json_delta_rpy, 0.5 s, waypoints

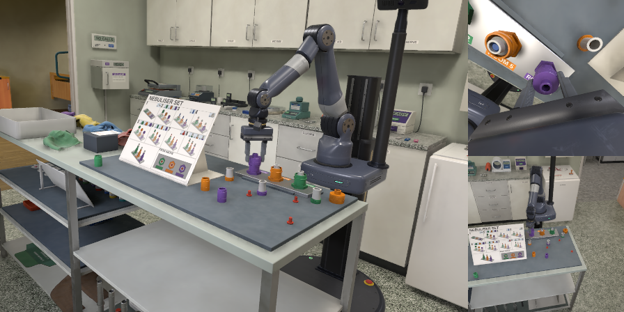R 438 -140 84, 0 0 -100, 80 -59 0, 47. Base. Camera 1493 634 421, -75 -62 -25, -65 76 6

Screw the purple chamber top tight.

{"arm": {"position": {"x": 0.5, "y": 0.5, "z": 0.5}, "rotation": {"roll": -0.1, "pitch": 0.0, "yaw": -60.9}, "grip": 0.42}, "base": {"forward": 0.0, "left": 0.2, "turn_left": 0.0}}
